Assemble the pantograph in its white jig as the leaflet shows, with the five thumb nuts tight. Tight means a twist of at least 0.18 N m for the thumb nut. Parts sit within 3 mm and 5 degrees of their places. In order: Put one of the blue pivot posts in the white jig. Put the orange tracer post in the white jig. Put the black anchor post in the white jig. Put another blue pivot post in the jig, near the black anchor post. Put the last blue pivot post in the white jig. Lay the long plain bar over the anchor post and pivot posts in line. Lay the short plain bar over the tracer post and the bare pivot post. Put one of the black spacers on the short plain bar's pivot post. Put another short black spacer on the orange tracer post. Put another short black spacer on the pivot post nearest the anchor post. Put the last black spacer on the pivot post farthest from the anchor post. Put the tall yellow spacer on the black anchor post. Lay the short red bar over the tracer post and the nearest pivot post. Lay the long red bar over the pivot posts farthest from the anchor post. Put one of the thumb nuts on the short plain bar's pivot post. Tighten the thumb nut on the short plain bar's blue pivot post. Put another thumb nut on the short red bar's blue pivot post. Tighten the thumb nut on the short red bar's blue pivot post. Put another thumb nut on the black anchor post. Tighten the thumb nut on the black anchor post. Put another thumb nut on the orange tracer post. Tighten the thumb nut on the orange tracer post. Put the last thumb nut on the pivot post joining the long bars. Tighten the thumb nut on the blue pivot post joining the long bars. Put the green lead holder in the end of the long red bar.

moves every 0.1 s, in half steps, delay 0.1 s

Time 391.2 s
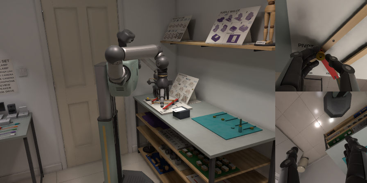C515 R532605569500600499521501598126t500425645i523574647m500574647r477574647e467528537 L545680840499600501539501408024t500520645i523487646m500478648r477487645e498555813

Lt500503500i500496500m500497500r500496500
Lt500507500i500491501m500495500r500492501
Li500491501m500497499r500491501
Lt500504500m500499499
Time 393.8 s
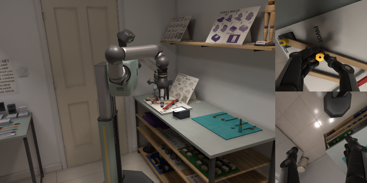C515 R532605569500600499521501598126t500425645i523574647m500574647r477574647e466528537 L545681841499600500599501486019t500516643i523489644m500479647r477490644e496557813

L493496498500570500500i500502500
L493496498499570498500t500487495
L493498498499570498500t500488495
L493498498500572500500t500489496i500499500m500514495r500499500
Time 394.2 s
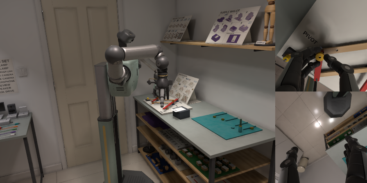C515 R532605569500600499521501598126t500425645i523574647m500574647r477574647e466528537 L546680841500600501580500439019t500516644i523491644m500479647r477492643e497556813

L491498497500572500500m500513496
L488498496500566500500t500491497i500498501m500512496r500498501
L488498496500542500500t500491497m500511496
Lt500491497
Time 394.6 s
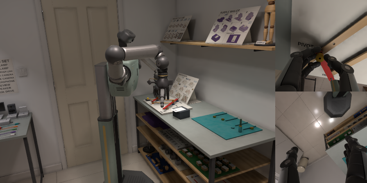C515 R532605569500600499521501598126t500425645i523574647m500574647r477574647e466528537 L546680840500600500546500411019t500516644i523490644m500480647r477493643e498555813

Lt500492497m500511497r500498501
Li500499500m500510497
Lt500494498m500508498
Lt500498499m500503499r500501500
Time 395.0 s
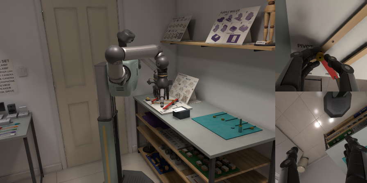C515 R532605569500600499521501598126t500425645i523574647m500574647r477574647e466528537 L545680840500600500540500408020t500517644i523489645m500480647r477490645e498554812

Lt500501500m500499500
Lr500500499
Lt500501500i500499500m500499500r500499500
Li500498500m500499500r500498500
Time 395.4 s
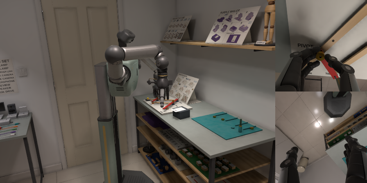C515 R532605569500600499521501598126t500425645i523574647m500574647r477574647e466528537 L545681840500600500540500408023t500519645i523489645m500478647r477490644e498554812

Lt500502500i500496500m500497500r500496500
L498498501t500506500i500491501m500495500r500490501
Lt500508500i500491502r500489502
Li500492502m500499500r500490502
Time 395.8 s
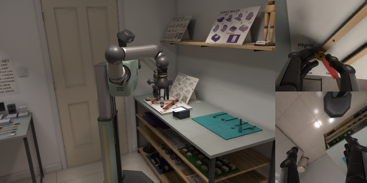C515 R532605569500600499521501598126t500425645i523574647m500574647r477574647e467528537 L545681840500600500540500408029t500522645i523483645m500475647r477485645e498554812

Lt500503500i500495501
Lm500502499
hold
Lt500499500i500499500r500499500
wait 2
L497480499t500504500i500496500m500496500r500495500
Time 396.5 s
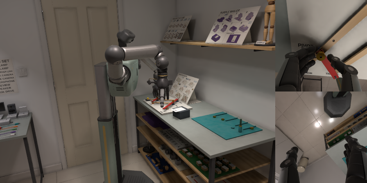C515 R532605569500600499521501598126t500425645i523574647m500574647r477574647e467528537 L545681840500600500540500408032t500526645i523476646m500476646r477477646e498555812

L497462499e485484499
L497450499i500496500
L497452497
L497468499
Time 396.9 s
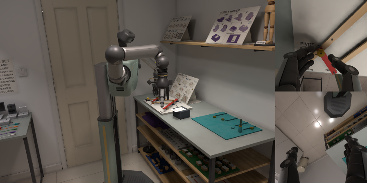C515 R532605569500600499521501598126t500425645i523574647m500574647r477574647e467528537 L545673840500600500540500408039t500529645i523473646m500473646r477472646e494549812

hold
hold
hold
hold
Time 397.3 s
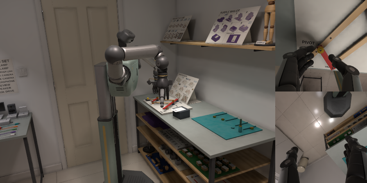C515 R532605569500600499521501598126t500425645i523574647m500574647r477574647e467528537 L545670840500600500540500408040t500530645i523472646m500472646r477472646e494549812

B504499494
B510497482
B517494468
B524491457
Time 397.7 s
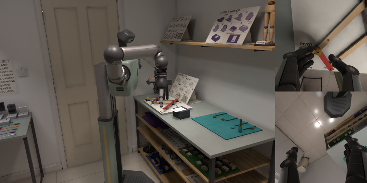C515 R530604566500600499524501597126t500425645i523574647m500574647r477574647e463528535 L552671836500600500536500407040t500530645i523472646m500472646r477472646e504549807

B530488446
B534486438
B537484431
B539483427
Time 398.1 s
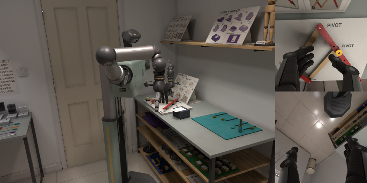C515 R523605546500600499540501592126t500425645i523574647m500574647r477574647e450528527 L591671809500600500520500402040t500530645i523472646m500472646r477472646e540549788

B540483424
B541483423
B540484426
B536485433
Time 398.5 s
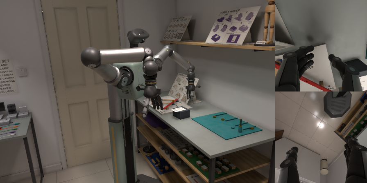C515 R508605523500600500560501580126t500425645i523574647m500574647r477574647e432528521 L633671763500600500497500400040t500530645i523472646m500472646r477472646e579549754

B532487440
B528489447
B522491458
B516494471
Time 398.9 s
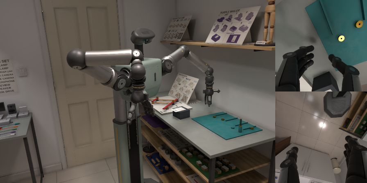C515 R494605509500600500572500570126t500425645i523574647m500574647r477574647e421528519 L656670727500600501482500402040t500530645i523472646m500472646r477472646e598549732

B509497484
hold
hold
hold
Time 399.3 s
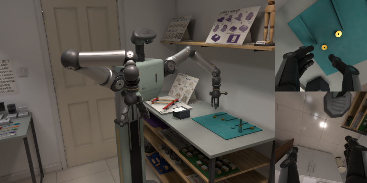C515 R488605504500600500576500565126t500425645i523574647m500574647r477574647e416528519 L662670712500600501476501403040t500530645i523472646m500472646r477472646e605549721

hold
hold
hold
hold
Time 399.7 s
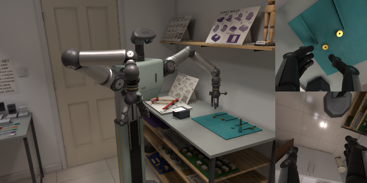C515 R488605505499600500576501565126t500425645i523574647m500574647r477574647e417528519 L662671713500600500476500403040t500530645i523472646m500472646r477472646e605549721

hold
hold
hold
L497500499500486500500t500498500i500502500m500502500r500502500
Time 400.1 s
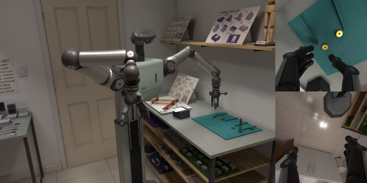C515 R488605505499600500576501565126t500425645i523574647m500574647r477574647e417528519 L662671713500600500476500403040t500530645i523472646m500472646r477472646e605549721

L497502497500470500500t500496499
L494502496500464500500t500499500i500501500m500501500r500501500
L494502496500464500500t500498500i500501500m500501500r500501500
L495502497500464500500t500493498i500504499m500503499r500504499
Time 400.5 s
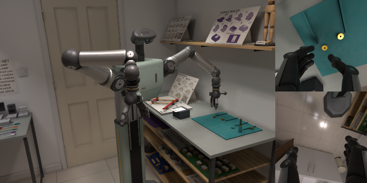C515 R489605505499600500576501565126t500425645i523574647m500574647r477574647e417528519 L662671712500600500497500400037t500528644i523473646m500474646r477473646e605550722

L495502497500464500500t500499500i500501500m500501500r500501500
L497504497500464500500t500501500
L497504497502464499500t500503501m500499501
L495504497502464499500
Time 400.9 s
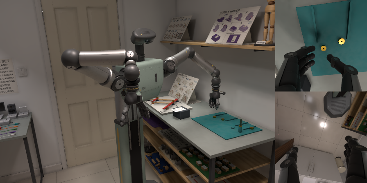C515 R488605505499600500576501565126t500425645i523574647m500574647r477574647e417528519 L662672712500600500520500402033t500525644i523475646m500475646r477475646e604551722

L494504496500466500500
L496504495500464500500i500499500
L495504497500464500500
L495504497500464500500
